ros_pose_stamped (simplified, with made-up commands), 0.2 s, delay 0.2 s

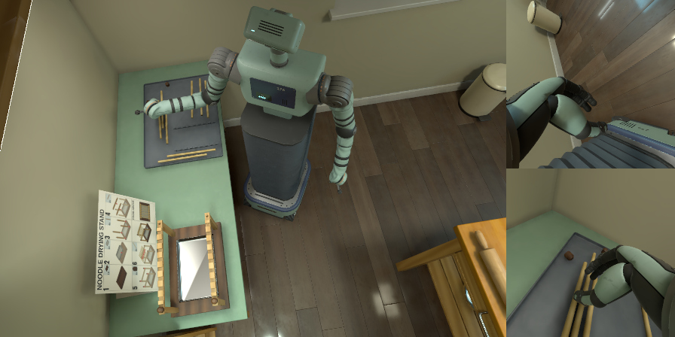R 114 -672 895, 6 -34 -94, -94 -34 7, 31, tips 13 18 104, 17 62 105, 3 61 105. L 39 354 555, 5 -40 -92, 79 -55 28, 30, tips 13 -18 104, 17 -61 105, 3 -60 105. Base. Camera 824 275 2300, -36 -20 -91, -36 93 -6
right_pose: {position: {x: 0.1143, y: -0.6722, z: 0.8947}, orientation: {x: 0.810, y: -0.558, z: 0.124, w: 0.127}}
right_gripper: {position: 0.0312}
right_thumb: {thumb_x: 0.0127, thumb_y: 0.0176, thumb_z: 0.1045}
right_index: {index_x: 0.0173, index_y: 0.0616, index_z: 0.1051}
right_middle: {middle_x: 0.0032, middle_y: 0.0610, middle_z: 0.1052}
left_pose: {position: {x: 0.0389, y: 0.3538, z: 0.5552}, orientation: {x: 0.877, y: 0.435, z: -0.068, w: 0.195}}
left_gripper: {position: 0.0300}
left_thumb: {thumb_x: 0.0128, thumb_y: -0.0180, thumb_z: 0.1042}
left_index: {index_x: 0.0173, index_y: -0.0610, index_z: 0.1053}
left_middle: {middle_x: 0.0030, middle_y: -0.0602, middle_z: 0.1051}
base: {forward: 0.0000, left: 0.0000, turn_left: 0.000}

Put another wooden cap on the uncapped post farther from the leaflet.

right_pose: {position: {x: 0.0489, y: -0.7523, z: 0.8710}, orientation: {x: 0.713, y: -0.675, z: 0.134, w: 0.134}}
right_gripper: {position: 0.0310}
right_thumb: {thumb_x: 0.0128, thumb_y: 0.0182, thumb_z: 0.1045}
right_index: {index_x: 0.0172, index_y: 0.0617, index_z: 0.1051}
right_middle: {middle_x: 0.0032, middle_y: 0.0602, middle_z: 0.1052}
left_pose: {position: {x: 0.0388, y: 0.3537, z: 0.5554}, orientation: {x: 0.877, y: 0.435, z: -0.068, w: 0.194}}
left_gripper: {position: 0.0297}
left_thumb: {thumb_x: 0.0130, thumb_y: -0.0184, thumb_z: 0.1042}
base: {forward: -0.0001, left: 0.0000, turn_left: 0.000}
